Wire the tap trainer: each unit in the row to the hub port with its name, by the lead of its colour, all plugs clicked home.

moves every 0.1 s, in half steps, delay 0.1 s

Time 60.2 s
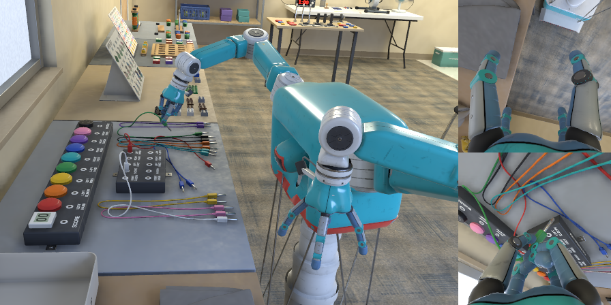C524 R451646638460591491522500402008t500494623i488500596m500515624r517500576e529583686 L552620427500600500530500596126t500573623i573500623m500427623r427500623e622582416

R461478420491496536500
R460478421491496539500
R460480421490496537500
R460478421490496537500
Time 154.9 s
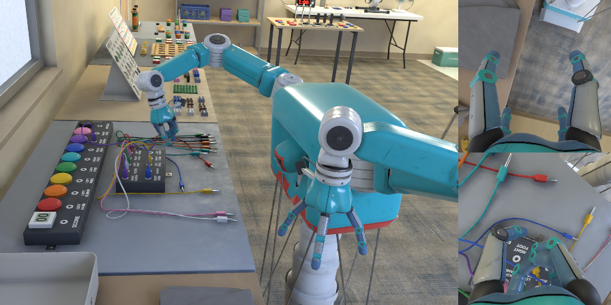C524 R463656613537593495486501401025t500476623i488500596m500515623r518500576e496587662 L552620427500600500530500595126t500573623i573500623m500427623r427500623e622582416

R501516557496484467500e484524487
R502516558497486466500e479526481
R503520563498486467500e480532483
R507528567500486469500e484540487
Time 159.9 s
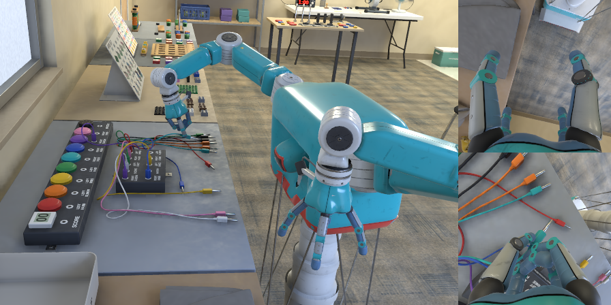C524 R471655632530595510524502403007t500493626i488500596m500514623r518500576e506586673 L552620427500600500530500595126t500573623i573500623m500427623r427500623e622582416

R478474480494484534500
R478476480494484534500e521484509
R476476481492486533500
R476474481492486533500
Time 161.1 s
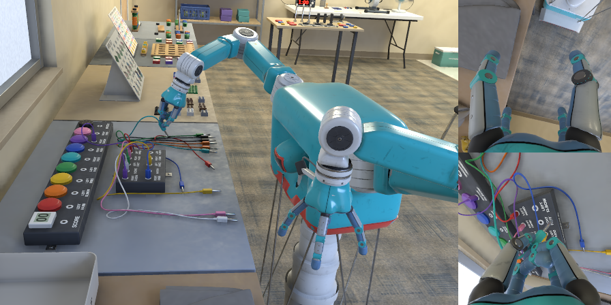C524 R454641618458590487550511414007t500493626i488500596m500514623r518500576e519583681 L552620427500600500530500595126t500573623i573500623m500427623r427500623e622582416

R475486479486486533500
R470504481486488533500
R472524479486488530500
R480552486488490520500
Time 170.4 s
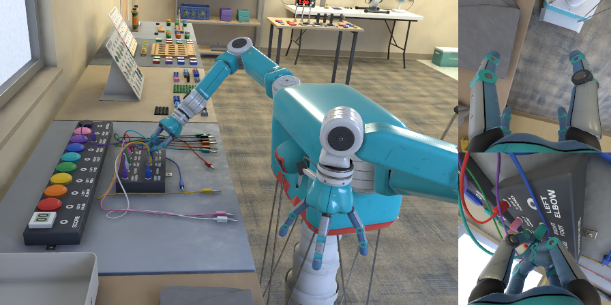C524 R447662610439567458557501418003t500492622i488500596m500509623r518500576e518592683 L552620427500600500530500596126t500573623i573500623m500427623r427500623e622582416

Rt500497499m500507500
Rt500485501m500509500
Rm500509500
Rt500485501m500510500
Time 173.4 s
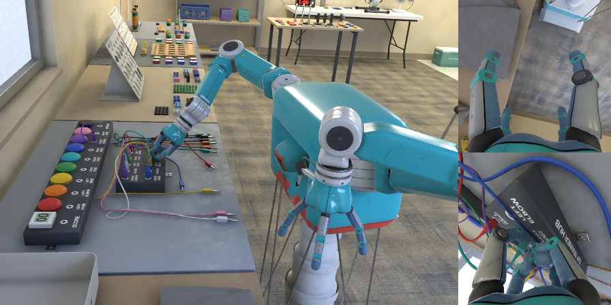C524 R450669609438576478533500406018t500484613i488500596m500515623r518500576e511595679 L552620427500600500530500596126t500573623i573500623m500427623r427500623e622581416

R527498504t500500501m500500501
R525496502
R515486503m500500502
R504474502t500500501m500500501
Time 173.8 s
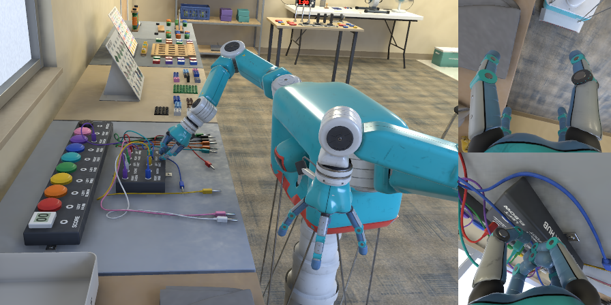C524 R456669610437575480530500405018t500484614i488500596m500515623r518500576e512595680 L552620427500600500530500595126t500573623i573500623m500427623r427500623e622581416

R492464499
R485462497t500499501m500500499
R487474498
hold
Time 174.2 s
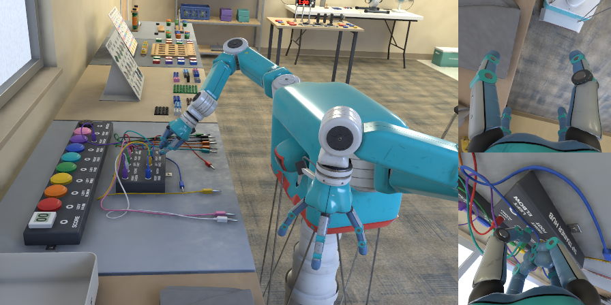C524 R454663610437575480530500405018t500483615i488500596m500515624r518500576e514592681 L552620427500600500530500595126t500573623i573500623m500427623r427500623e622581416

Rt500500501
R500498500t500500501
R500498500500498500500
R494498500500486500500t500499501
R486500499500472500500
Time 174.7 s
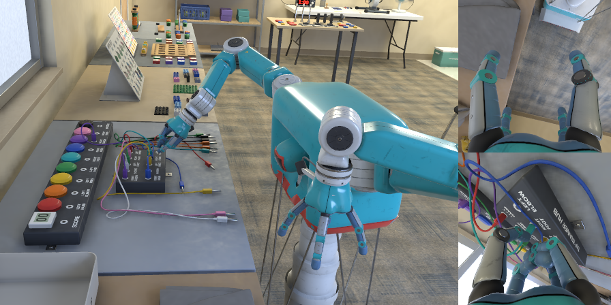C524 R454662609437575480530500405019t500483616i488500596m500515623r518500576e514592681 L552620427500600500530500595126t500573623i573500623m500427623r427500623e622581416

R484500500498466501500
R484498500500464503500
R486498499500464503500t500499501
R487500498498464501500
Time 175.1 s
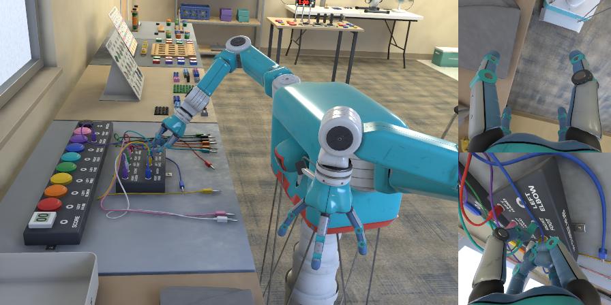C524 R451662609443575466551500414020t500482617i488500596m500515623r518500576e517591682 L552620427500600500530500596126t500573623i573500623m500427623r427500623e622581416

R486500499498464501500t500499501
R483500499498466501500t500499501
R489506499498478501500e485494489
R495516497t500499500
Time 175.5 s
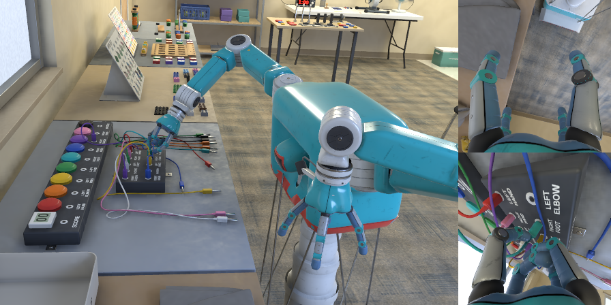C524 R448662608453574451571499430019t500483617i488500596m500515623r518500576e517589682 L552620427500600500530500596126t500573623i573500623m500427623r427500623e622581416

R498516501t500499500
R498512504t500501499
R498506504
Rt500498502
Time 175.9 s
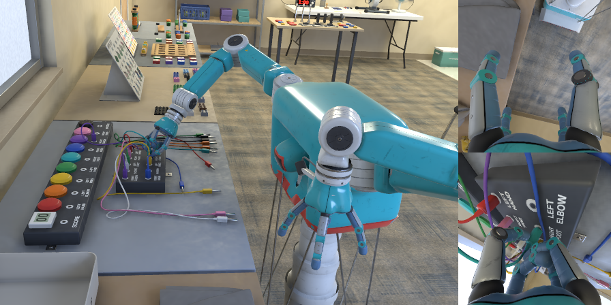C524 R446665608454573449574499432021t500481618i488500596m500515623r518500576e515589680 L552620427500600500530500596126t500573623i573500623m500427623r427500623e622581416

Rt500498502
Rt500501499
Rt500487501m500492500
Rt500495498m500483492
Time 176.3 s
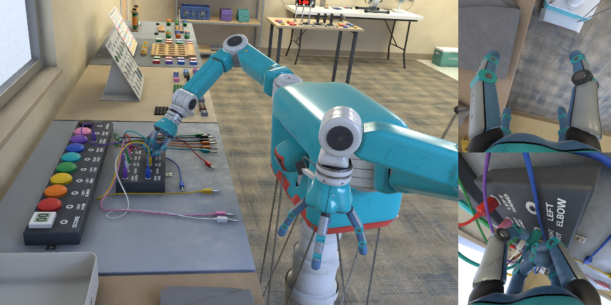C524 R446666609454573449574499432021t500480619i488500596m500515623r518500576e514590680 L552620427500600500530500596126t500573623i573500623m500427623r427500623e622581416

Rt500516496m500483490
Rt500521498m500485490
Rt500520497m500483488
Rt500522492m500483488
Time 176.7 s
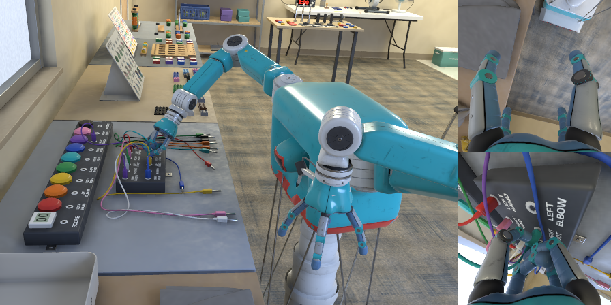C524 R446666609454573449574499432009t500485619i488500596m500507621r518500576e514590680 L552620427500600500530500596126t500573623i573500623m500427623r427500623e622581416

Rt500526486m500483488
Rt500527483
Rt500527483
Rt500526482
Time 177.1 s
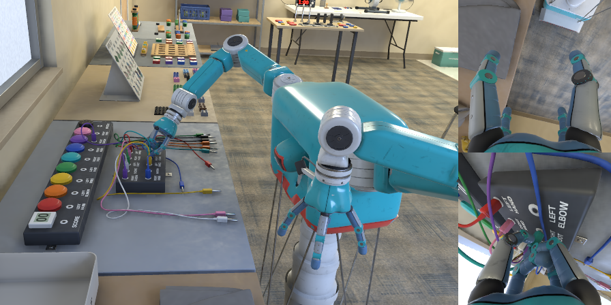C524 R446666610454573450573500432007t500491620i488500596m500512623r518500576e515589681 L552620427500600500530500595126t500573623i573500623m500427623r427500623e622581416

Rt500526481
hold
hold
R509498489502512499500
R508496488502526499500
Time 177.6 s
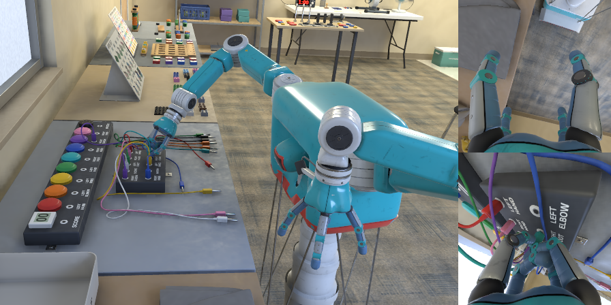C524 R445665610453573450573500432007t500493621i488500596m500514623r518500576e515589681 L552620427500600500530500595126t500573623i573500623m500427623r427500623e622581416

R510492487497534500500
R507490486497536500500
R505488485498536501500
R505486485498536501500
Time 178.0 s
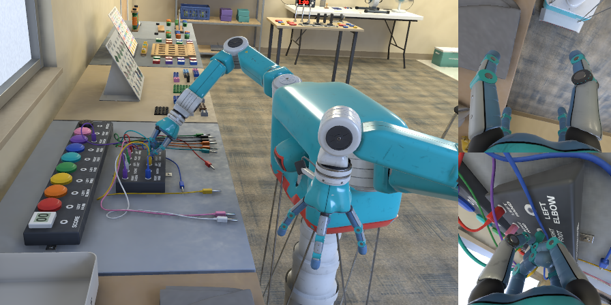C524 R446665610444574463556500417007t500493621i488500596m500515624r518500576e515591681 L552620427500600500530500596126t500573623i573500623m500427623r427500623e622581416

R504488483497536503500
R504488483497536503500
R504488483497536503500
R501488483497534503500
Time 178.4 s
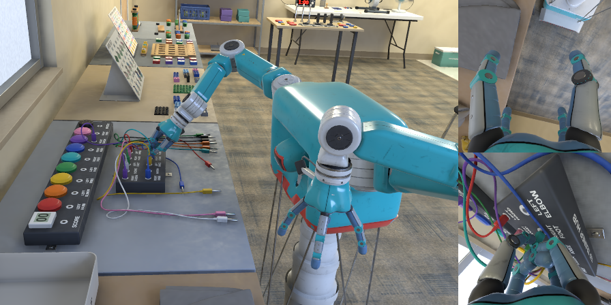C524 R446665610436574479531500405008t500494621i488500596m500515624r518500576e511594679 L552620427500600500530500596126t500573623i573500623m500427623r427500623e622581416

R503486485497522503500
hold
hold
R502492493
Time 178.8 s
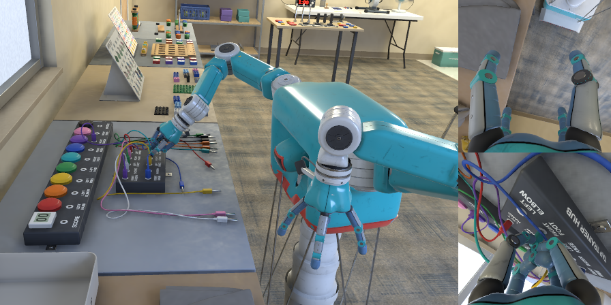C524 R446665610433574491514500401008t500493622i488500596m500515624r518500576e507596676 L552620427500600500530500595126t500573623i573500623m500427623r427500623e622581416

R503498497498498501500
R503502497
R502506496
R502512496
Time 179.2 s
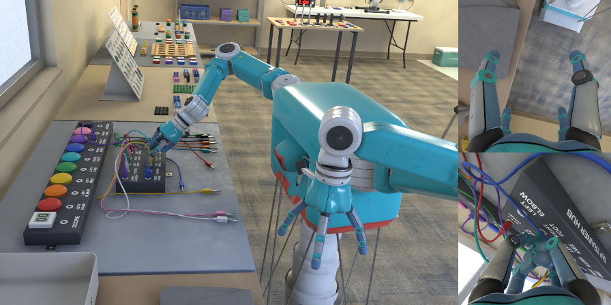C524 R446665610433573490514500401007t500495621i488500596m500516624r518500576e507597677 L552620427500600500530500596126t500573623i573500623m500427623r427500623e622581416

R503516495
R503520495
R503524495
R503526495
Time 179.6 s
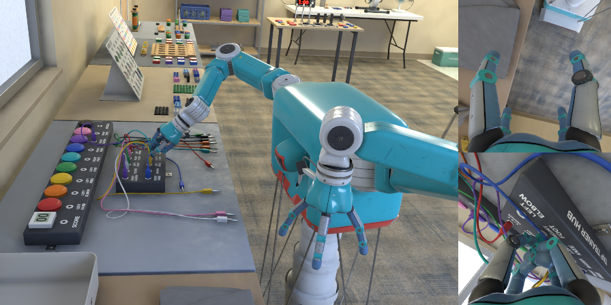C524 R446666610432572490514500401007t500496619i488500596m500517624r518500576e507597677 L552620427500600500530500595126t500573623i573500623m500427623r427500623e622581416

R503528495
R503526495
R505524493
R505514493
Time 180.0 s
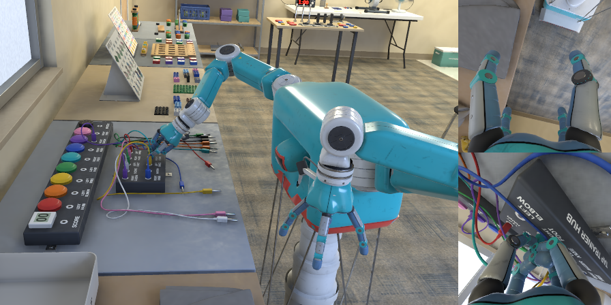C524 R446667610431572490514499401007t500496619i488500596m500517624r518500576e507598677 L553620427500600500530500596126t500573623i573500623m500427623r427500623e622581416

R505506493
R505504493
hold
hold
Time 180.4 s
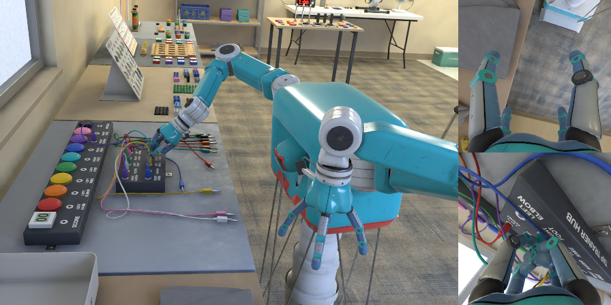C524 R446667610432573490514499401007t500496619i488500596m500517624r518500576e507598677 L552620427500600500530500596126t500573623i573500623m500427623r427500623e622581416

Rt500487500m500497498
Rt500485502m500495496
Rt500485502m500494496
Rt500485500m500495496
Rt500491500m500497498
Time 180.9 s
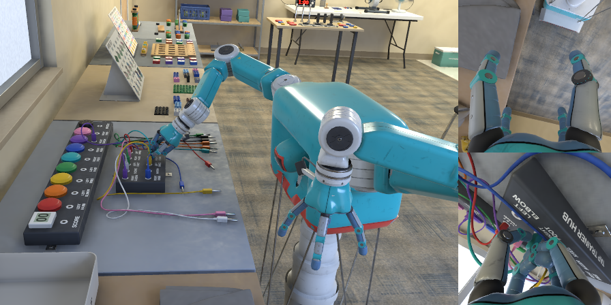C524 R447667609433573489515499401017t500483621i488500596m500514622r518500576e506598677 L552620427500600500530500596126t500573623i573500623m500427623r427500623e622581416

Rt500496501m500498500
Rt500501502m500499502
Rt500501502m500499503
Rm500500503
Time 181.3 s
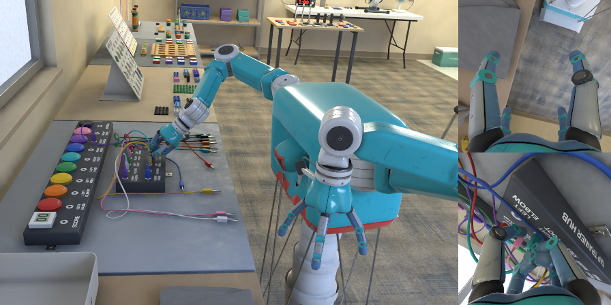C524 R447667609433573490515499401025t500476621i488500596m500514622r518500576e506598677 L552620427500600500530500595126t500573623i573500623m500427623r427500623e622581416

Rm500501502
Rm500501500
Rm500501498
R503492500m500500498
R527470498m500500497
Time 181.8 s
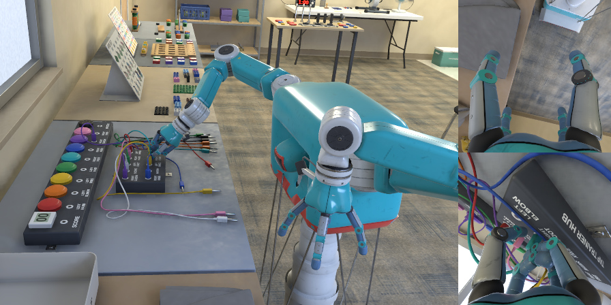C524 R447668609433573490515499401026t500476623i488500596m500515625r518500576e507598677 L552620427500600500530500595126t500573623i573500623m500427623r427500623e622581416

R550442494m500499497
R559424495501502492500m500499498
R551422499502504480500m500500501
R537434500504506471500
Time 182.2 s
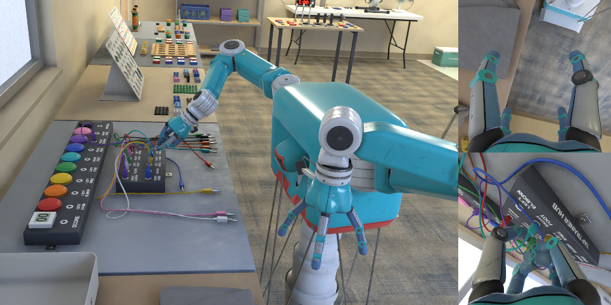C524 R455658609434575490514499401025t500476623i488500596m500514621r518500576e511592679 L552620427500600500530500596126t500573623i573500623m500427623r427500623e622581416

R525448505504506465500
R519464516502506462500
R518476527502508462500
R517490535502508462500
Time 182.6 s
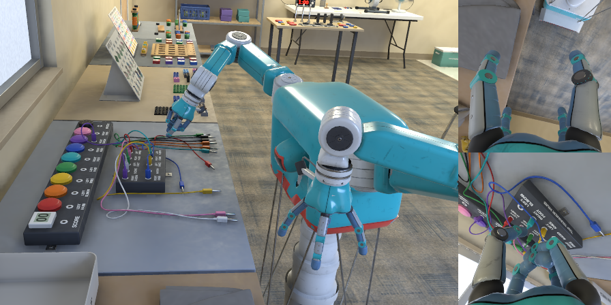C524 R461647611454588495510500400026t500476623i488500596m500515623r518500576e514585679 L552620427500600500530500595126t500573623i573500623m500427623r427500623e622581416

R514502538502506462500
R511510541500506460500
R508514540500508460500
R508516540500508463500
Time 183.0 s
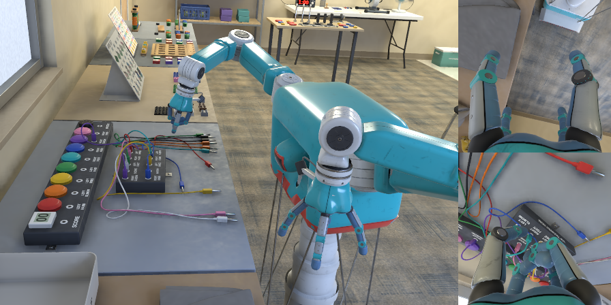C524 R465647619480598499504500400025t500476623i488500596m500515623r518500576e515585680 L552620427500600500530500595126t500573623i573500623m500427623r427500623e622581416

R508518540500508463500
R508518540500508463500
R507518539499506462500
R507520539497506463500
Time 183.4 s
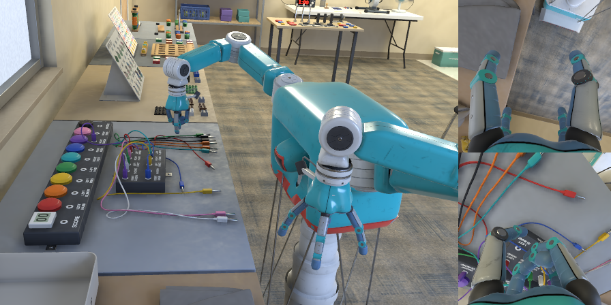C524 R467651628508600500498500400025t500476623i488500596m500515623r518500576e513586679 L552620427500600500530500596126t500573623i573500623m500427623r427500623e622581416

R507520539497508463500
R508520540497508463500e480512488
R508518540496506464500
R507518539496506464500
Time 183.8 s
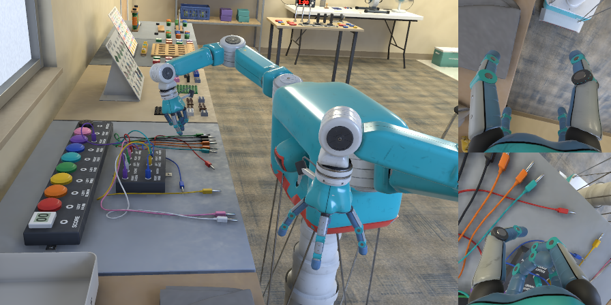C524 R468655636535594497493500400025t500476623i488500596m500515623r518500576e509590677 L552620427500600500530500595126t500573623i573500623m500427623r427500623e622582416

R508522540497506463500
R509526542496508464500
R512530539494508465500
R517542535497504471500
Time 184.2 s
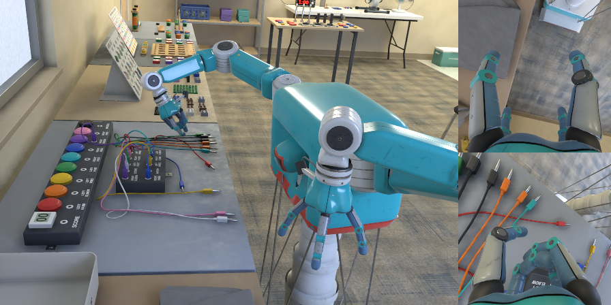C524 R470660645558581492488500401025t500476623i488500596m500515623r518500576e504595674 L552620427500600500530500595126t500573623i573500623m500427623r427500623e622582416

R520548530497502481500
R517534520
R509514508500500497500
R504502502
